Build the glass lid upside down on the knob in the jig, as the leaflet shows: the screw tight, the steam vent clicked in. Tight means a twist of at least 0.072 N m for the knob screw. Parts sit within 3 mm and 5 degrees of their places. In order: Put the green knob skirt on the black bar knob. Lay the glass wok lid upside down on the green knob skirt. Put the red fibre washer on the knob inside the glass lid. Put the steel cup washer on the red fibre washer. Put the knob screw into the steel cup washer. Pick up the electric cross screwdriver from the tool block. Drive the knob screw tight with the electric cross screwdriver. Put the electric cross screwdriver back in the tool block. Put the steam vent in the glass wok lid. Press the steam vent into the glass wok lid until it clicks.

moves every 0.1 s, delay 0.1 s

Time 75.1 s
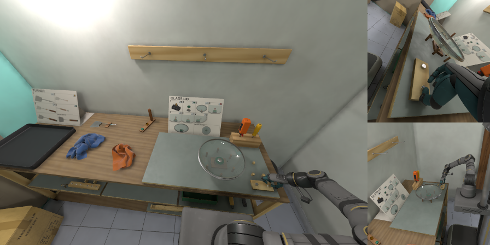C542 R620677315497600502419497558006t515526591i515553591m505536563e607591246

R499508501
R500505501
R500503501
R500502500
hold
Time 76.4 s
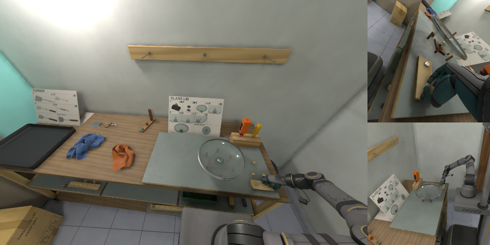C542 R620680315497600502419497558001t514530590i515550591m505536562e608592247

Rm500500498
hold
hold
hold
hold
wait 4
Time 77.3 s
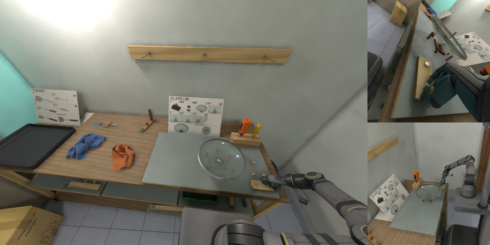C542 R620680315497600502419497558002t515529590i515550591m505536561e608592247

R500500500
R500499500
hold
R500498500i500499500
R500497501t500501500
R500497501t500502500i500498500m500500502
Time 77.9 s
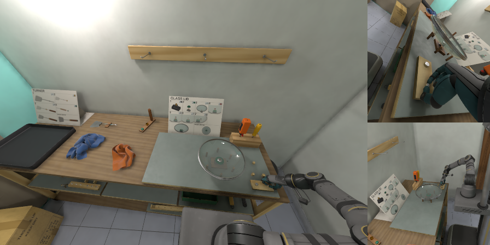C542 R620679315497600502419497558002t514529590i515550591m505536561e608592247

Rt500501500i500499500m500500501
Rm500500502
Rm500501500
hold
R500499500m500500499
Rm500500499
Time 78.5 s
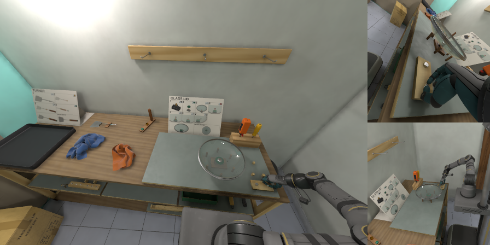C542 R620679315497600502419497558001t514530590i515549591m505537562e608591247

Rm500500501
R499499500m500500501
Rm499500500
Rm500500499
hold
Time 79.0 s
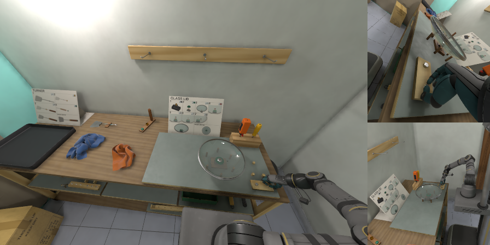C542 R620678315497600502419497558000t514530590i515549591m505537561e608591246

Rm500500499
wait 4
R500501501
R500502501
R500503501
R500503501
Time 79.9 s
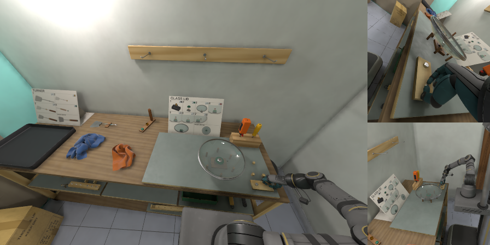C542 R620679315497600502419497558000t514530590i515549591m505537561e608592247

hold
hold
hold
hold
hold
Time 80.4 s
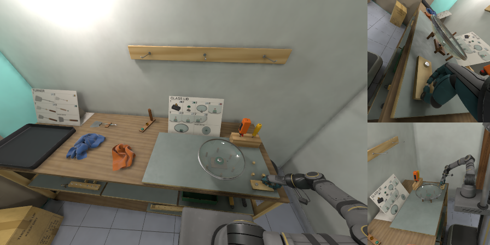C542 R620680315497600502419497558001t514530590i515549591m505537561e608592247

Rt500499500i500501500
Rt500498500i500502500
Rt500497500i500503500
hold
Rt500498500i499502500m500500501
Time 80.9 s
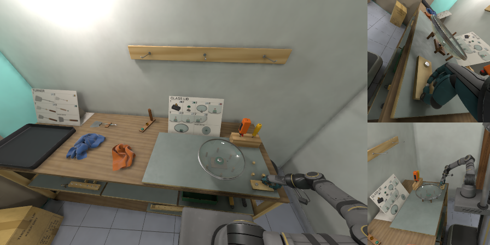C542 R620680315497600502419497558004t514527590i515552591m505537561e608592247

hold
hold
Rm500500501
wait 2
R500492500
R500486500
R500482500
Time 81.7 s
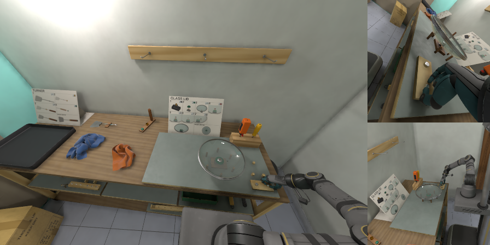C542 R620678315497600502419497558006t514526590i515553591m505536562e607591246

R500485500
R499490500
hold
R500498501
hold
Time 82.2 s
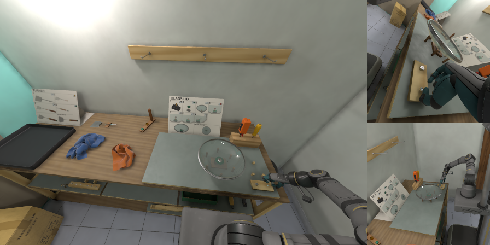C542 R620674315497600502419497558006t514526590i515553591m505536562e606588246

R500500501
hold
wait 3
R500505500500501500500
R500511500
R500514500
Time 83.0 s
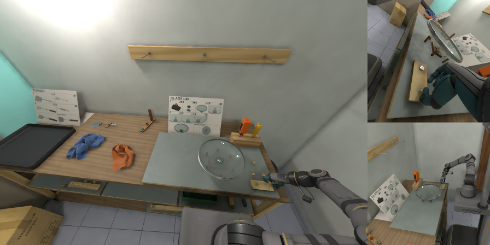C542 R620674315497600502419497558006t514526590i515553591m505536562e607589246

R500512500
R500509500
R500507501
R500505501
R500504501
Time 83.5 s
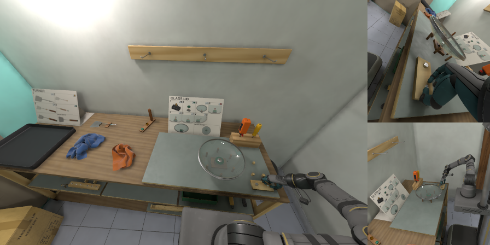C542 R620679315497600502419497559006t514526590i515553591m505536562e608591247

hold
hold
hold
Rt500504500i500495500
hold
hold
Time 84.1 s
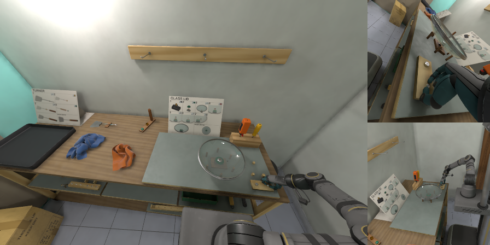C542 R620680315497600502419497559002t514528590i515550591m505536562e608592247

Rt500499500i500499500
Rt500499500m500500499
hold
hold
Ri500499500m500500499
Rt500501500
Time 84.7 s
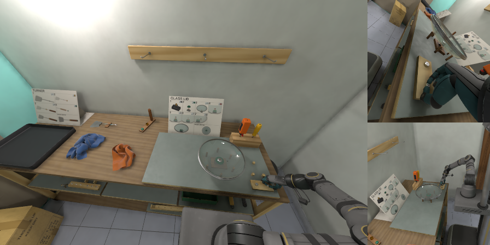C542 R620680315497600502419497559002t514528590i515549591m505536561e608592247

R500500501
R500499501
R500498501
hold
R500497501
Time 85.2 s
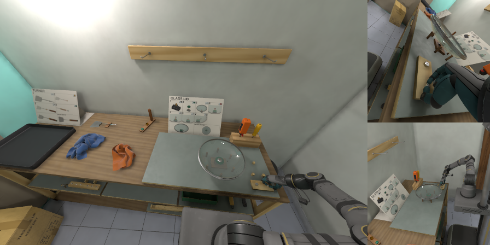C542 R620679315497600502419497559001t514529590i515549591m505536560e608592247

R500497500
hold
hold
R499499501
hold
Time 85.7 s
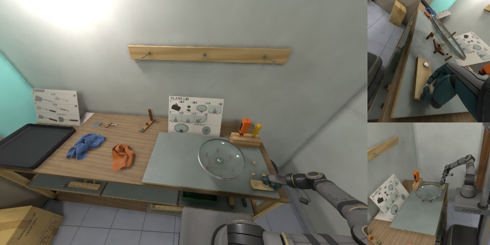C542 R620679315497600502419497559001t514529590i515549591m505536560e608591247

hold
hold
R500497500
R500493500
R499487501
R496481503
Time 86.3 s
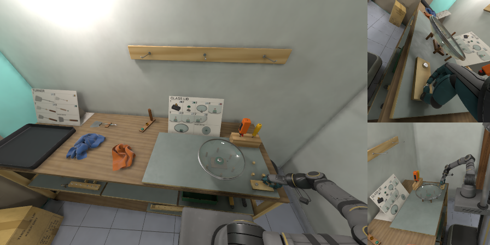C542 R620677315498600502419497559001t514529590i515549591m505536560e607590246

R488473507
R480466512500500501500
R473463516
R470462518
R468464519
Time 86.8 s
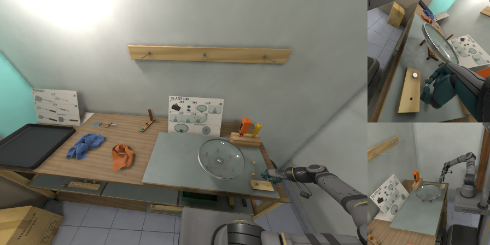C542 R613665319497600502419496559001t514529590i515549591m505536560e602581246

R467466521
R464471522
R461477524
R458485525
R456492527
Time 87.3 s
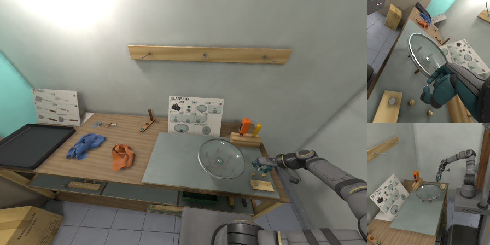C542 R598652328497600502419496559001t514529590i515549591m505536560e596572249

R456496527
R456499527
R456500527
R455502526
R457508526
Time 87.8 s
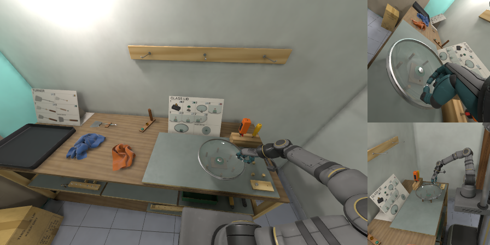C542 R580651339497600502419496559001t514529590i515549591m505536560e594569258

R459515525
R464525522
R469532518
R476533514
R482529510
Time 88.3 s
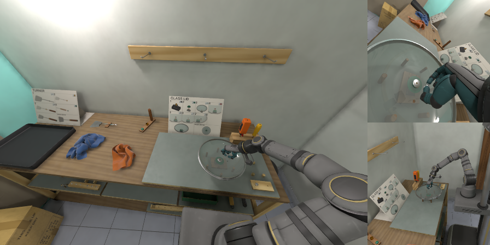C542 R564660348496600502419496559001t514529590i515549591m505536560e594573269

R488522507
R492515505
R496508503
hold
hold
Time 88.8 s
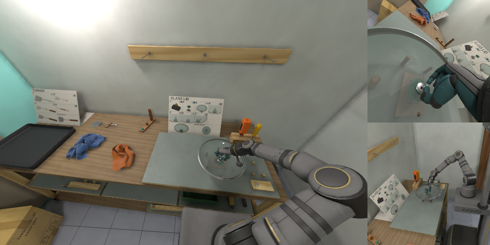C542 R560668351497600502419496559001t514529590i515549591m505536560e595577274

R500500500
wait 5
R500501500
R500503499
hold
R500502499
hold
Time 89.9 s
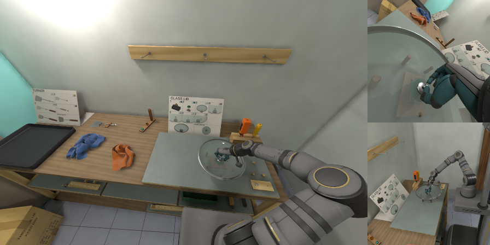C542 R560668350497600502419496559001t514529590i515549591m505536560e595577274

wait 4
R500501500
hold
R500502500
R500502501
R500502501
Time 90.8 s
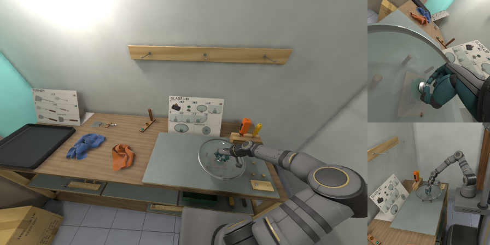C542 R560669350497600502419496559001t514529590i515549591m505536560e595577274

R501502501
hold
hold
R500500500
hold
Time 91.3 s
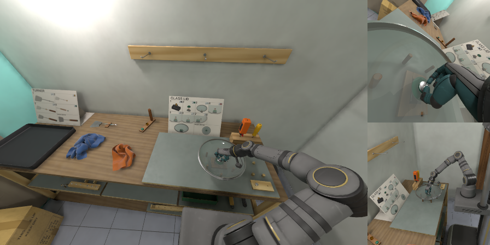C542 R560670350497600502419496559001t514529590i515549591m505536560e596578274

hold
R500500499i500499499
hold
hold
R500500500i500499500
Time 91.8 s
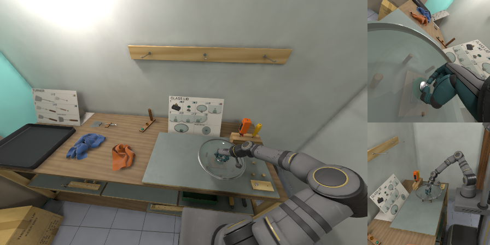C542 R560670350497600502419496559001t514529590i515548591m505536560e596578274

R500501500
R500502500
R500502500
R500502500
hold
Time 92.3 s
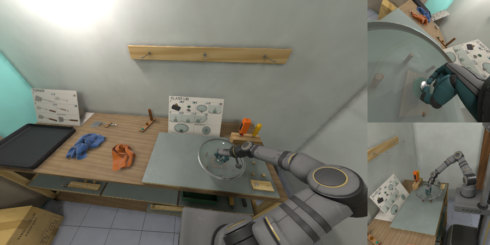C542 R560671350497600502419496559001t514529590i515548591m505536560e596578274

hold
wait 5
Rt500499500i500501500
Rt500498500i500502500
Rt500497500i500503500
Rt500496500i499504500
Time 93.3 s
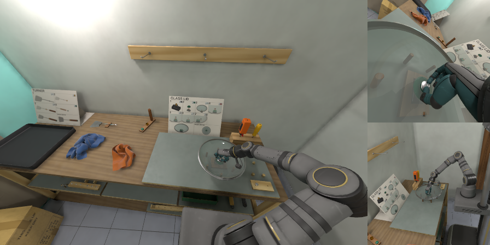C542 R560671350497600502419496559003t514527590i515550591m505536560e596578274

Rt500498500i499504500m500500501
hold
Rm500500502
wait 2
R500486500t500494501i499506500
R501471501500501500500t499489500i498511500
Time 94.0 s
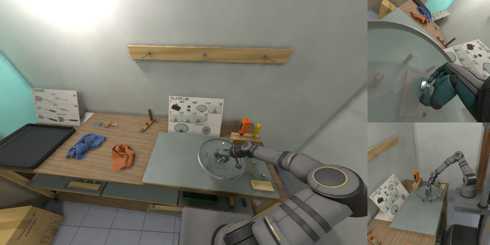C542 R560671350497600502419496559007t514525590i515554591m505536562e596578274

R504455505500507500500t499486501i498516501
R509448509500513499500t499485506i499517507
R515446515500519500500t499485511i499517513
R520448520500523500500t500484512i500512511
R524450524500524500500t501490508
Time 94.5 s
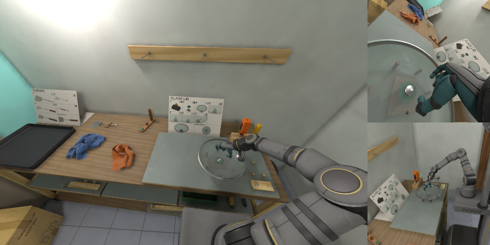C542 R563652353498600503429496571041t513504599i512580602m505536562e587566268

R526451526500525500500t501496503i501502502
R526452526500525500500t499499501
R526452527501525500500t499499500
R527454528501524500500i500499500
R529456529500524500500
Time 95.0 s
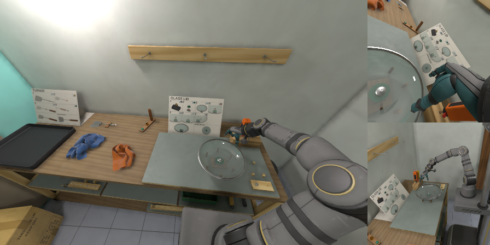C542 R574631364498600503459496591052t513496605i513584606m505536562e576558268

R533463533500525500500
R537471536500525499500
R540483539501525499500
R542492541500524499500
R541498541501520499500
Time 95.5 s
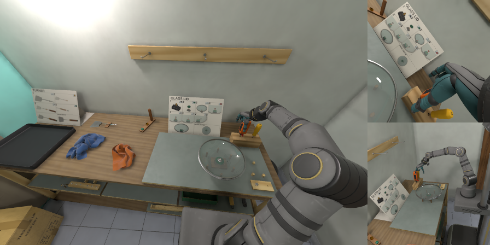C542 R588618378500600503493497600052t513495605i513583605m505536562e574561278

R539502538500514499500
R532503531501508499500
R525503523
R515502514
hold
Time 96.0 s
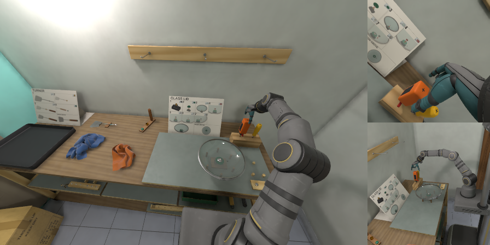C542 R602618392500600504510496599052t513495605i513583605m505536562e577572290

hold
R500501500500500500500
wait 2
Rm500500501
Rt500499500i501502500m499501510
Rt500497499i503504499m498512529
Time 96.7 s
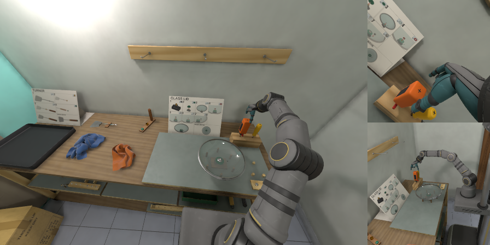C542 R603619393501600504510496599052t513495605i513583605m505536563e577573291

Rt500495499i504505499m498531539
Rt500495499i504503499m499549531
Rm500537514
Rm501522502
Rm500511499
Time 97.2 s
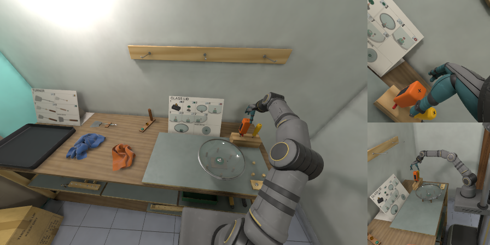C542 R603619393501600504510496599080t512490603i518586605m503581606e577573291

hold
Ri500504499
hold
hold
hold
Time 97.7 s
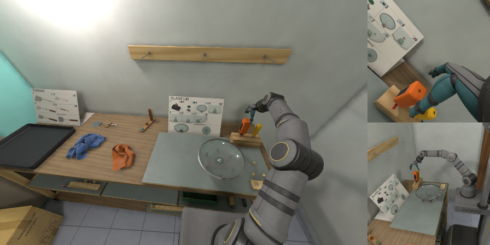C542 R603619393501600504510496599080t512490603i518588605m503589605e577573291

hold
R501506500t500507501i500497501m500496500
R501513500t500512501i500491501m500491500
R502522500t500514501i500488501m500487501
R501527500t500506500i500490499m500488500
R501531500t500505500i500498499m500495500
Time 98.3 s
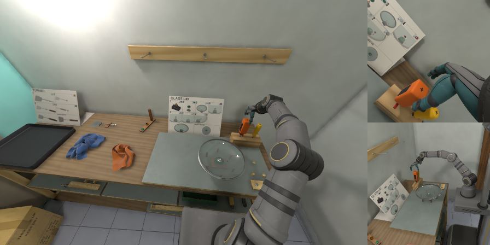C542 R603624393501600504510496599063t513502605i518577606m503579605e578574291

R501532500t500502500i500501500m500500499
R501530500t500508500i500497500m500499500
R500527500t500501500i500497500m500498500
R500521500
R500516500
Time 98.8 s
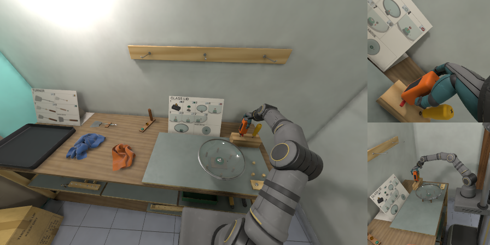C542 R603636393501600504510496599054t513507605i518574605m503574605e580576292

R500509500
hold
hold
Rm500497500
Rm500495500
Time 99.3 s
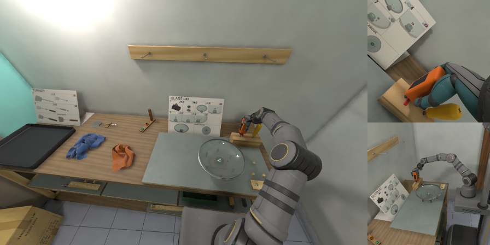C542 R603639393501600504510496599055t513505604i518574605m503573605e580576292

Rm500495500
Rm500495500
Rm500495500
Rm500495500
Rm500495500
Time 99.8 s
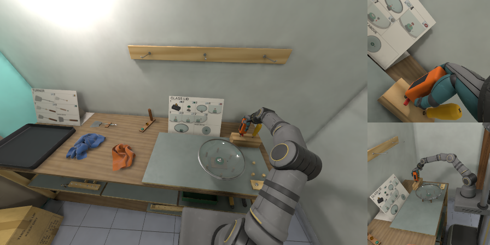C542 R603639393501600504510496599051t513505604i518574605m503565605e580576292

Rm500495500
Rt500505500i500497500m500499500
Rt501516499i500490500m500497499
R501500500499500500500t501525497i500484499m500493498
Rt501523496i500485498m500490497
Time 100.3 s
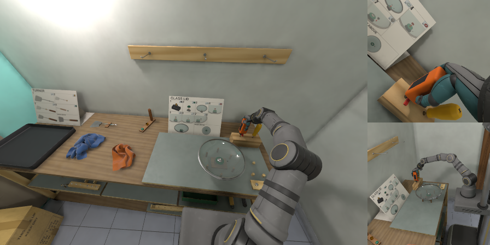C542 R603639393501600504510496599038t513514604i518565605m503564605e580576292

Rt501524494i500486497m500484495
R500500500m501483496
Rt501524494
hold
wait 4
R500501499
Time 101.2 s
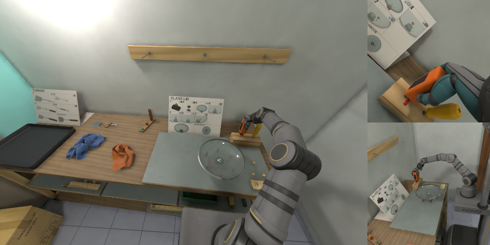C542 R603639393501600503510497599036t513514604i518563605m504563606e580577292

hold
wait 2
R500492500
R500482500
R500464500
R499449499
